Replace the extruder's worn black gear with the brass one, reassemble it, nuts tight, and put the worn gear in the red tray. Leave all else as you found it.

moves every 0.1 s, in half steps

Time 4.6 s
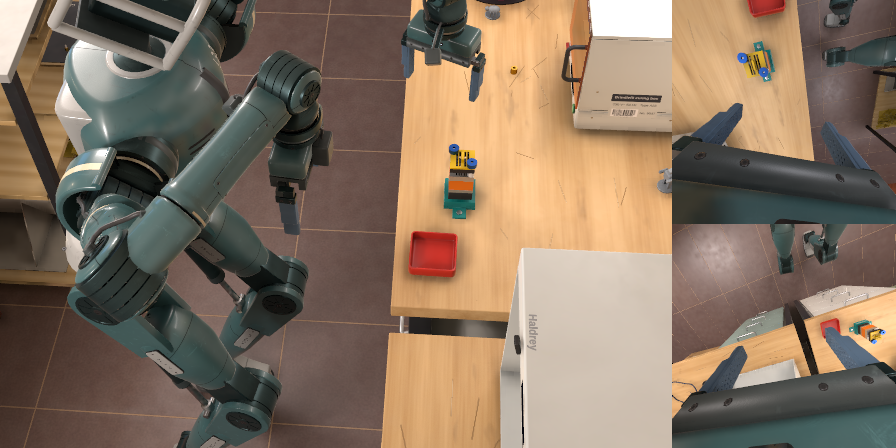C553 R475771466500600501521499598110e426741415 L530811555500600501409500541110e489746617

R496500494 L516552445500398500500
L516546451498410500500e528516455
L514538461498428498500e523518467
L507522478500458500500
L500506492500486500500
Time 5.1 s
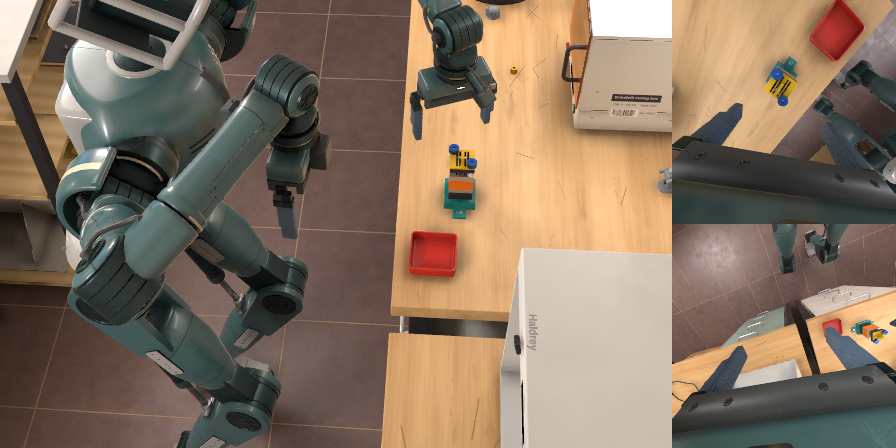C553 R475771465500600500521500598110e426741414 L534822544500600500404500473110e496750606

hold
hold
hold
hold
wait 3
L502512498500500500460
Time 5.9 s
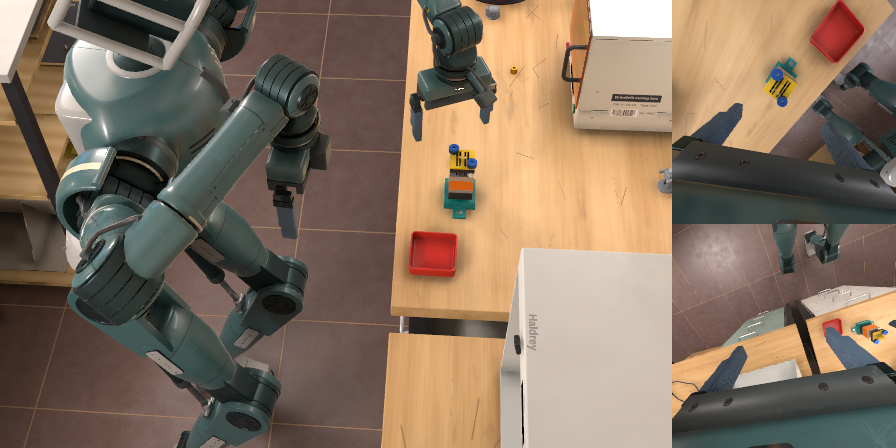C553 R475771465500600500521500598110e426741414 L534822543500600500404500471110e496749606

L504524496500500500460
L506528496500500500460
L506528494500500500460
L506528494500500500460
L504526496500500500460
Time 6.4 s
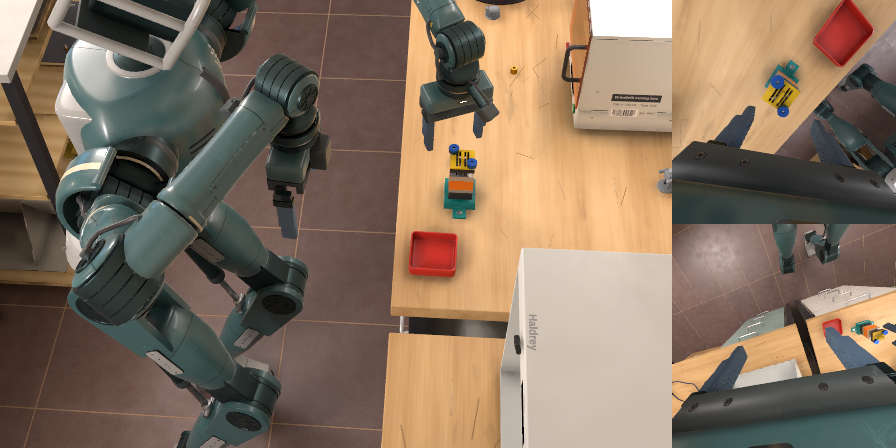C553 R475771465500600500521500598110e426741414 L535828542500600500404500471078e498753604

L502524498500500500460
L500520500500500500461
L500516500
L500516500
L500514500
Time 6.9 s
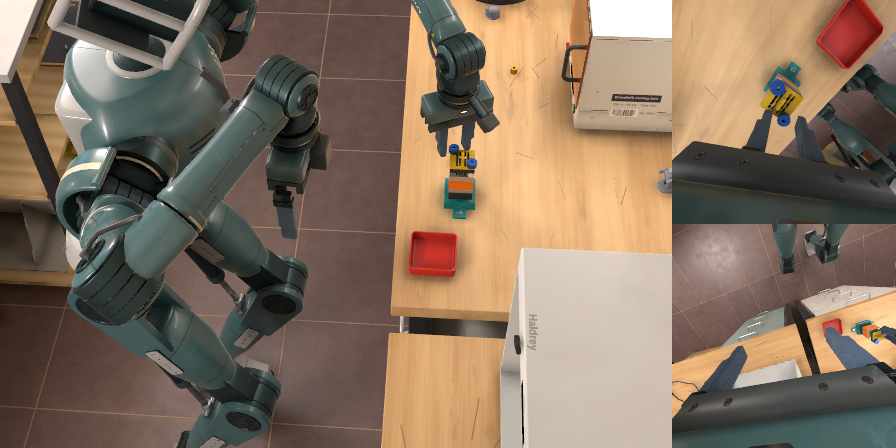C553 R475771465500600500521500598110e426741414 L536834542500600500404500471028e500755603

L500510500
hold
hold
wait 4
L502500500
L502496500500500500475
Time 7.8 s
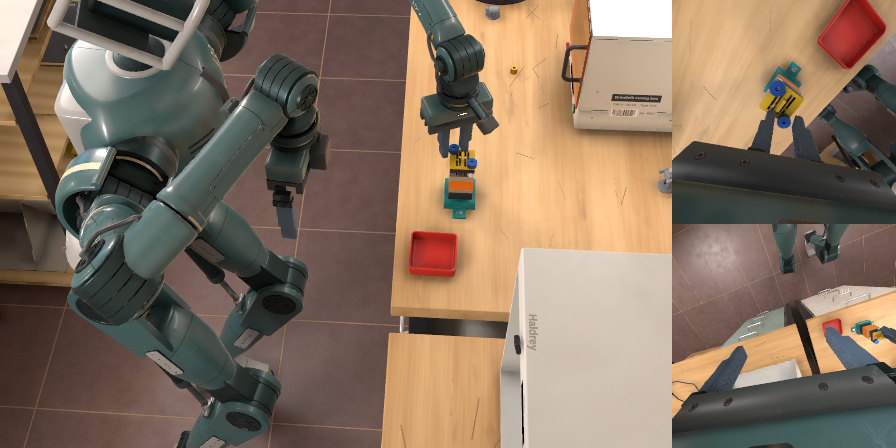C553 R475771465500600500521500598110e426741414 L536835542500600500404500471025e500755603

hold
hold
hold
L500496500500494500500
L500496500500464500500e502506504
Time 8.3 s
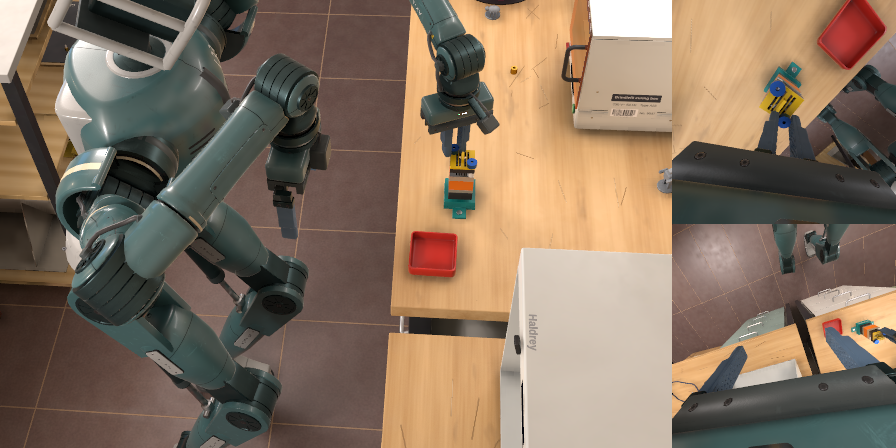C553 R475771465500600500521500598110e426741414 L536834542500600500405500470016e500755603

L500496500500432500500
L502496500500416500500
L502494500500414500500e500500502
L502494500500414500500
L502494500500414500500
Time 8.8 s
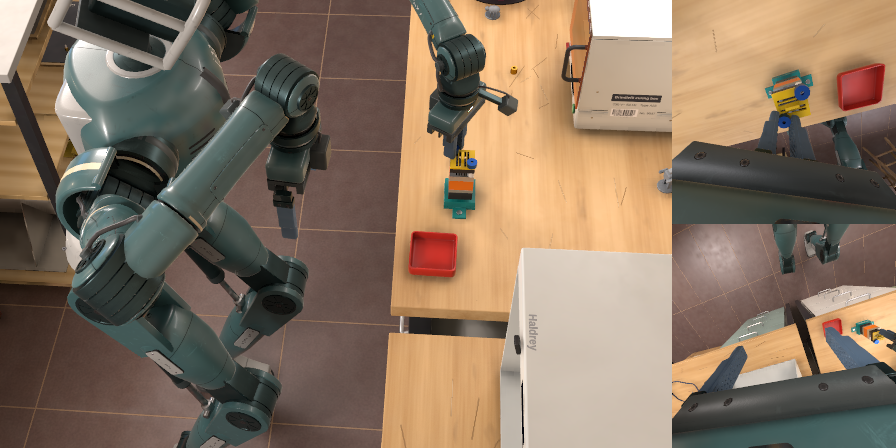C553 R475771465500600500521500598110e426741414 L536834542499600500448500414016e500756603

L502492500500414500500e500502504
L502492500500420498500e500504504
L502492500500448498500
L502492500500480498510
L502492500500498500506
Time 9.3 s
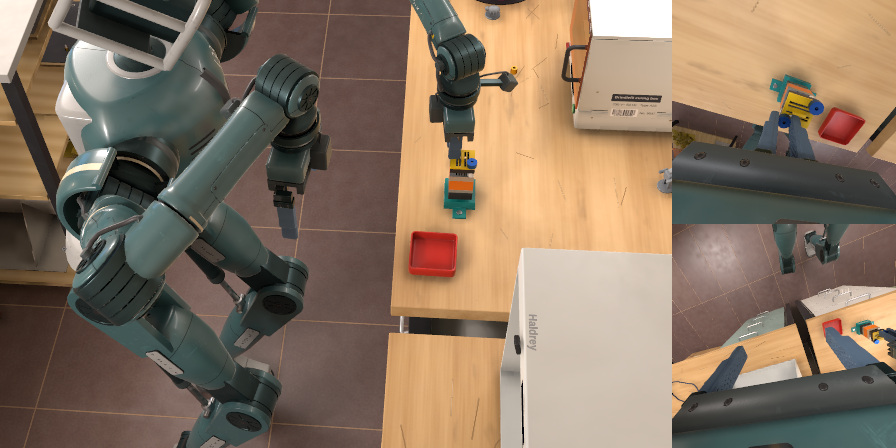C553 R475771465500600500521500598110e426741414 L536834542500600500501500400019e500756604

hold
hold
hold
L498498500
L498494500500506500500
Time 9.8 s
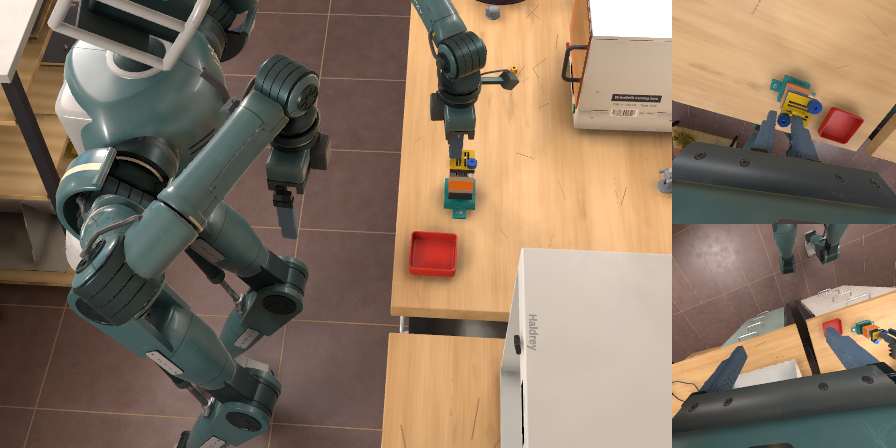C553 R475771465500600500521500598110e426741414 L536833542500600500500500400022e500756604

L500494500500542500500
L500498500500582500500
L500500500500602500500
L500500500500606500500e504514508
L500500500500606498500
